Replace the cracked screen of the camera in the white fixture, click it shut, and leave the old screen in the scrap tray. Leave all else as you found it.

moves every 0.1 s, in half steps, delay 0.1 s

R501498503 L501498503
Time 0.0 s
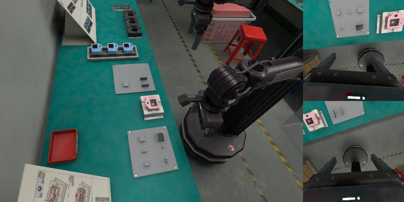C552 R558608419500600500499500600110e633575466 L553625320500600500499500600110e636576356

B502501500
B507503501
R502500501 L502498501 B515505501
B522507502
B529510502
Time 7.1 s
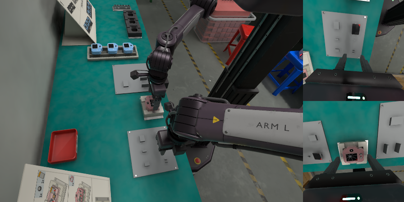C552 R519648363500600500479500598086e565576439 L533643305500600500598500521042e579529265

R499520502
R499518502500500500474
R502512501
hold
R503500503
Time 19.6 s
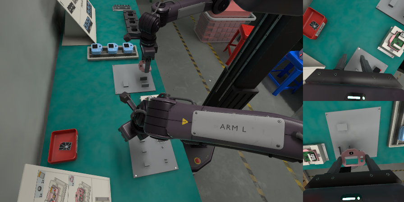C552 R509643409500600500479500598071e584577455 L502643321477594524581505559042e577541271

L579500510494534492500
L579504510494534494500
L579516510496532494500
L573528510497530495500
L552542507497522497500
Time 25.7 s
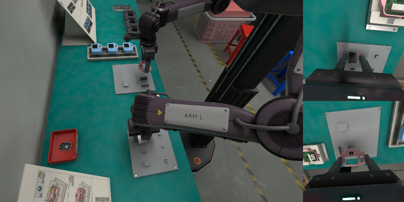C552 R509643409500600500479500598071e584577455 L509661323500600500598500520042e564555284

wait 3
L502498501500500500495
hold
hold
L501484503
L503468505
L506454513
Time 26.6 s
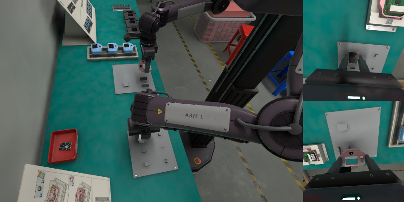C552 R509643409500600500479500598071e584577455 L509659323500600500598500520030e564554284

L510446527
L516452554503500497500
L523462577506500496500
L526476591506500496500
L527488596506500496500
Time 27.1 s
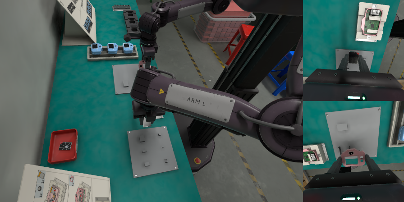C552 R509643409500600500479500598071e584577455 L513647337502600503598497520030e564554284

L528496594506500496500
L528500587506500496500
L524508573504500495500
L518514554503500497500
L509518530503500499500
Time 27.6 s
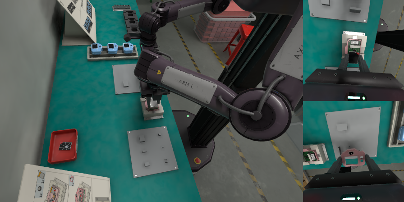C552 R509643410500600500479500598071e584577455 L520648361507599508598492520030e560563297

L504518512
hold
L503502499
L503500499
hold
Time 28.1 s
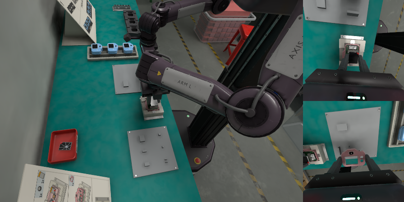C552 R509643410500600500479500598071e584577455 L521651362507599509598492520030e560564298

hold
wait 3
L502504501
L502508501
L502508501
L500506500
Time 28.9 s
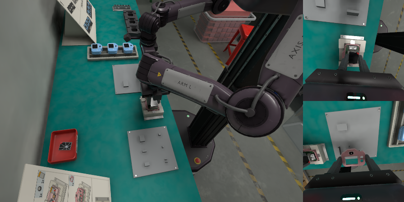C552 R509643410500600500479500598071e584577455 L521652362507599509598492520030e560564298

L499502497
L497500495
L499500496497500503500
L501502498491498508500
L500502500490498509500
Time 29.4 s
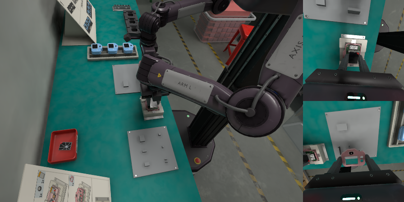C552 R509643410500600500479500598071e584577455 L520653361505600507598494520030e560564298

L502502501490500509500
hold
L503502503
hold
hold
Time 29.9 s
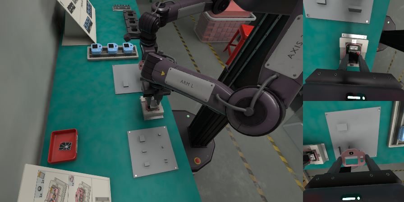C552 R509643409500600500479500598071e584577455 L520653362500600501598500521030e561565298

L502498501500500500500
hold
hold
L502500501
L502500501500500500510
L502498501500500500508
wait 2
L502496501
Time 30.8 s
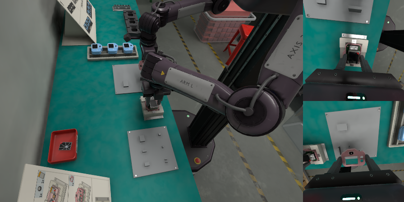C552 R509643410500600500479500598071e584577455 L520653362500600501598500521040e561565298

L503486503
L503472503
L501462503
L502462501
L502472501
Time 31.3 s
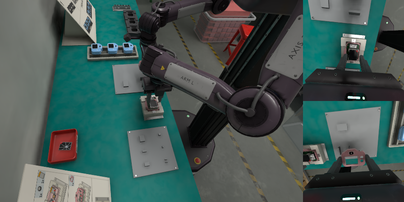C552 R509643410500600500479500598071e584577455 L520647362500600501598500521038e561565298

L502484501
hold
L502496501
L502498501
hold
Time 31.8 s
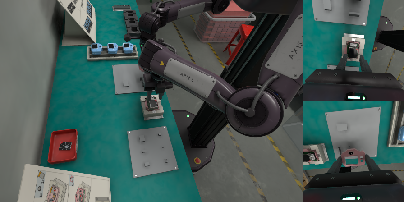C552 R509643410500600500479500598071e584577455 L520643362500600501598500521038e560564298

R503498497 L504500495
R506500483 L506498481
R509500467 L511494461
R513500449 L514492439
R516500434 L518492422
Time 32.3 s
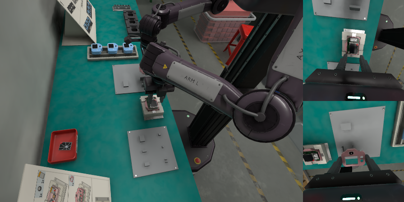C552 R511643403500600500479500598071e581578455 L522643354500600501598500521038e564561291

R520500420 L520492408
R523500413 L523492400
R522500408 L524490398
R522502410 L523490400
R522504415 L522490402497500501500
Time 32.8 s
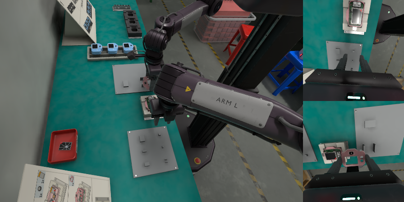C552 R516643381500600501479499598071e574578449 L527641329500600501598500521038e573548276

R519508424498500499500 L522490408
R516516440 L518490422
R511520460 L514492439
R506520483 L511494461
R503516499 L507496479
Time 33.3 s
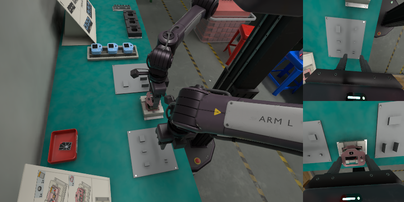C552 R520648363501600500479500598071e566577439 L532639306500600500598500521038e580530265

hold
L502498501
L502498501
hold
hold
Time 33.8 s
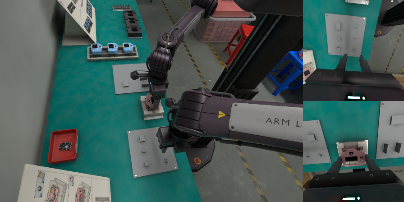C552 R520649364500600500479500598071e566577439 L532638305500600500598500521038e581527264

hold
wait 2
R502506501
R501510498
R500510500
R502508501
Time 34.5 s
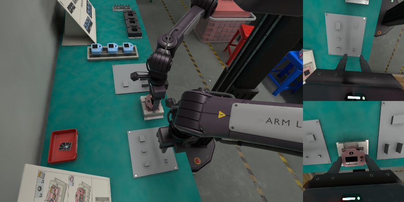C552 R520651363501600500479500598071e565577438 L532638305500600500598500521038e581527264

R499506502
R499504502
R499504502
R502504501
hold
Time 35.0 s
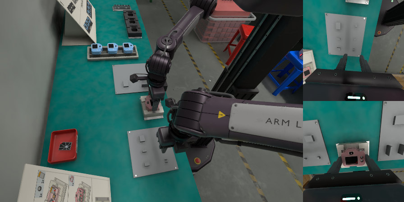C552 R519653363500600500479500598071e564577438 L532638305500600500598500521038e581527264

hold
R501506503
R501512503
R501518503
R501524503
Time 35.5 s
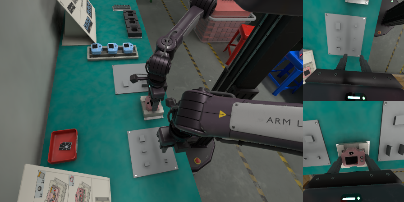C552 R519653363500600500479500598071e564576438 L533638305500600500598500521038e581527264

hold
hold
R502516501
R502508501
R502502501
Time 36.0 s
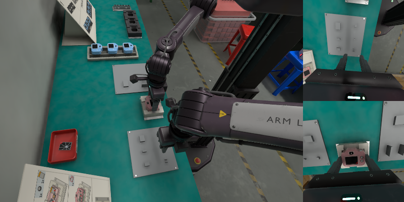C552 R519653363500600500479500598071e564576437 L532638305500600500598500521038e581527265

R502496501
hold
hold
R502496501500500500515
hold
hold
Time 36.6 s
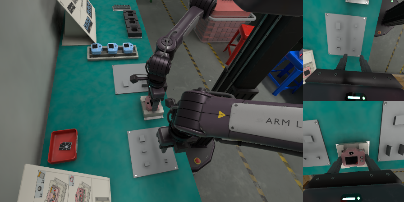C552 R519653363500600500479500598071e564577438 L532638305500600500598500521038e581527264

hold
hold
hold
R501498503
R501486504
R502472507
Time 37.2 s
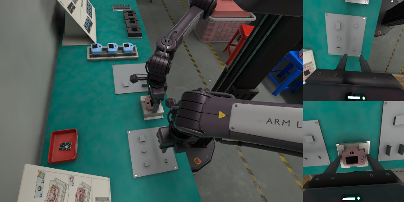C552 R519653363500600500479500598086e564576438 L532638304500600500598500521038e581527264

R500460519
R496450532
R492448548
R489448558
R490456554
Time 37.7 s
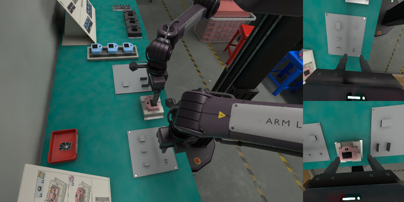C552 R518641369500600500479500598086e570578442 L532638305500600500598500521038e581527264

R493468546
R496478532
R498486518
R499494510
hold
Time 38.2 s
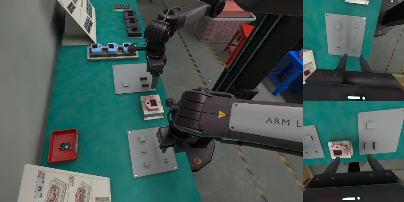C552 R515633380500600500479500598086e576578446 L532638305500600500598500521038e581527264

hold
hold
hold
hold
hold
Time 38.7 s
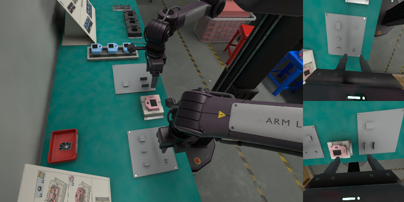C552 R515633380500600500479500598086e576578446 L532638305500600500598500521038e581527264

hold
hold
hold
hold
hold
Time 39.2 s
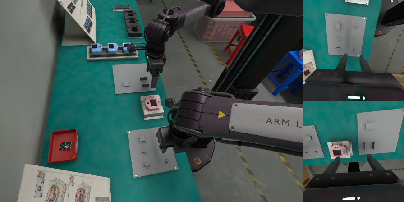C552 R515633380500600500479500598086e576578446 L532638305500600500598500521038e581527264

done
